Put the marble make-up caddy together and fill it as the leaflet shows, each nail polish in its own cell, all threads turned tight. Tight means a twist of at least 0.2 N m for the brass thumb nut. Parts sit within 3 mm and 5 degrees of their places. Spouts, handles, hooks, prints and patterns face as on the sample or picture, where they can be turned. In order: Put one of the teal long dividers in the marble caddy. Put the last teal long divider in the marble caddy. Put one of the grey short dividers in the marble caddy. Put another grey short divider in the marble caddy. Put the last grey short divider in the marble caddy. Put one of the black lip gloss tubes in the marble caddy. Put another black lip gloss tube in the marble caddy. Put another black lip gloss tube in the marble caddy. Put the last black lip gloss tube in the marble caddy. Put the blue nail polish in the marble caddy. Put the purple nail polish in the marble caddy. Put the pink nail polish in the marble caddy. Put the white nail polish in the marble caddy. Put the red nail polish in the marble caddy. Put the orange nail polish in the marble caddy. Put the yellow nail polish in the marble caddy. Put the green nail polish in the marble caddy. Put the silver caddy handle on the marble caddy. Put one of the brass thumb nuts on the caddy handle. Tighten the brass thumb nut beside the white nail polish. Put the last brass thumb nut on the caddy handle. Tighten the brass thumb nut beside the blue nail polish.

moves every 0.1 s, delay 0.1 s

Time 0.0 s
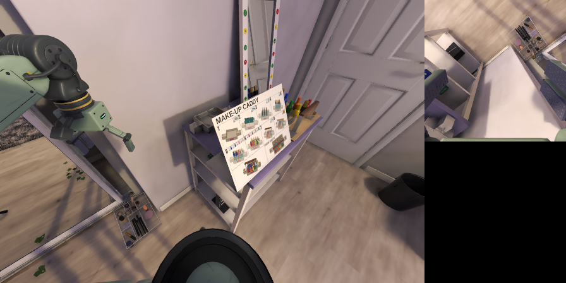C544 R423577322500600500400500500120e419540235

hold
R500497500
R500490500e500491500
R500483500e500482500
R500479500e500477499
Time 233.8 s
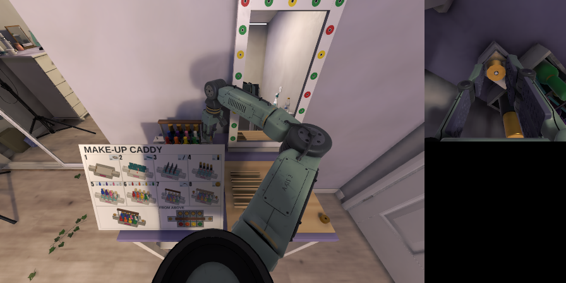C544 R496619385489599499426491433029e559566315

hold
R500500500500500500500
hold
R500500500499507500487
R500500500498520500500e500494499
R501500500496535500500
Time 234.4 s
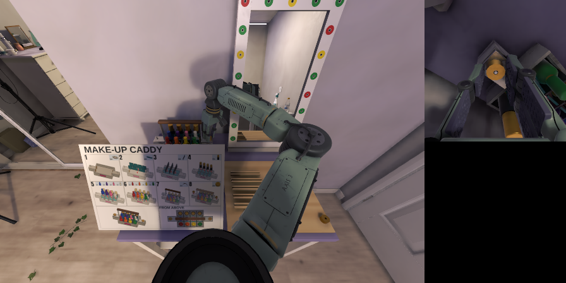C544 R496619385489599500425491435029e559566315

R500500499495546500500e500490498
R500500499494554500500
R500500500493557500500e498491500
R500500500493557500490
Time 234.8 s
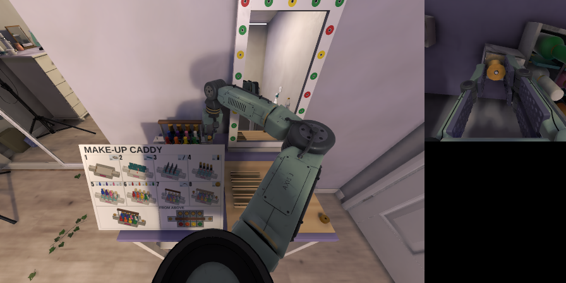C544 R496619385489599500401489489024e559562315

R500500500494556501500e498488499
R500499500494556501500
R500499500494558500500e498487498
R500499501494557500500
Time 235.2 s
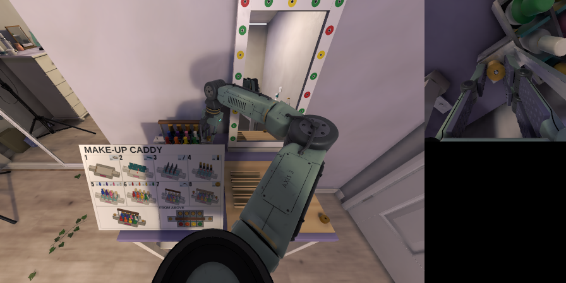C544 R496620385489599500423492564023e559558314

R500499501494556500500e497486498
R500499501494557500500
R500499501494557500500e495484498
R500499501494553500500
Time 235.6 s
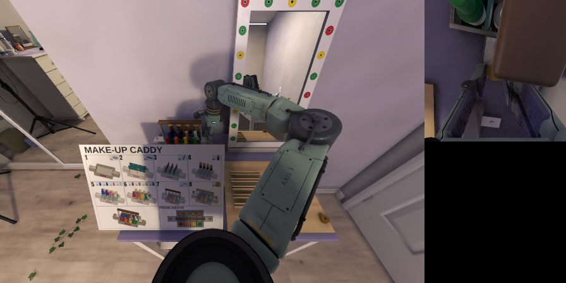C544 R496620385489599500492499600023e558553314

R500499501495544500500
R501499501496530500500
R501499501498515500500
hold
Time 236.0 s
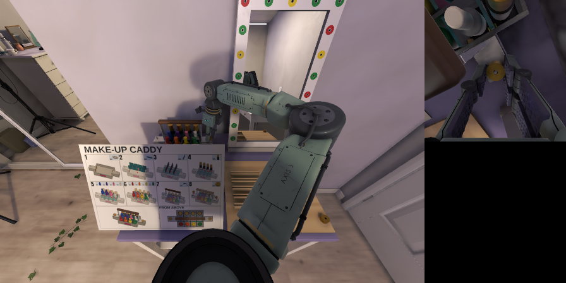C544 R496619385489599500551505586023e556549313

hold
R501499501501486500510e500501501
R501499501503472500507
R501500501504458500500
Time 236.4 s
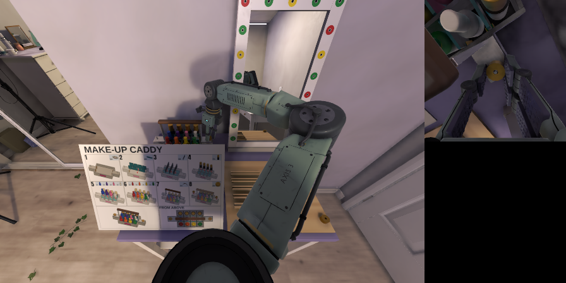C544 R496619385489599500549505587024e556549313

R500501500505450500500e503513502
R500500500506444500500
R500500500506444500500e503513502
R500500500506444500500
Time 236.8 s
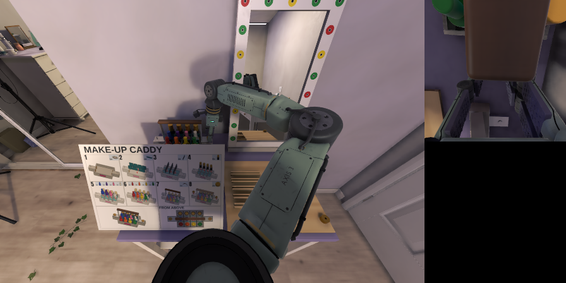C544 R496619385489599500486498599030e558554313

R500500500506444500500e502511502
R500500500506445500500
R500500500506444500500e501510502
R499501500506443500500
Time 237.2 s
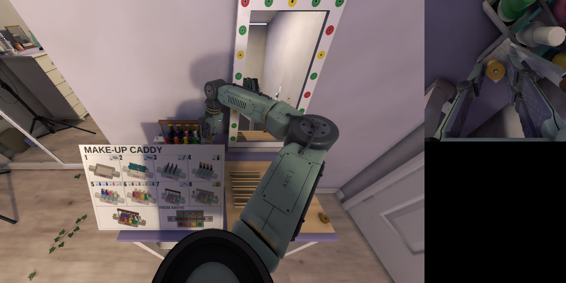C544 R496619385489599500420491560030e559559314

R500500500506444500500e501508501
R500500500506444500500
R500500500506446500500e501506500
R499501500506452500500
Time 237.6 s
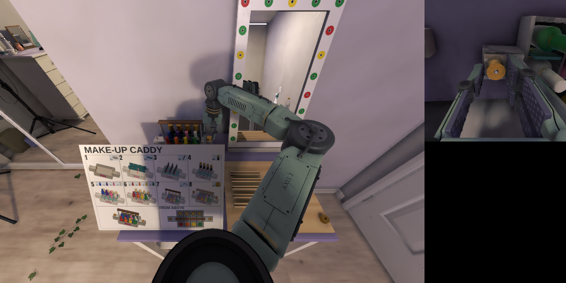C544 R496619385489599500402489485030e559563315

R500500500505463500500
R500500500502479500500
hold
R500500500
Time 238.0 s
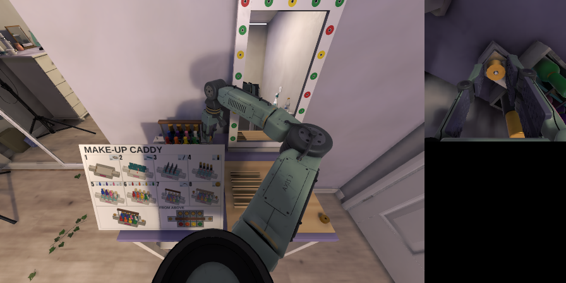C544 R496619385489599500423491437030e560566315

hold
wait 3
R500501500
hold
hold
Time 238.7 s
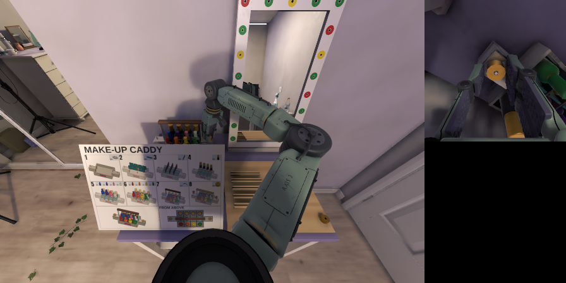C544 R496619385489599500424491436030e559566315

hold
R500500500499513500486
R500500500497527500500e500494499
R500500500495541500500
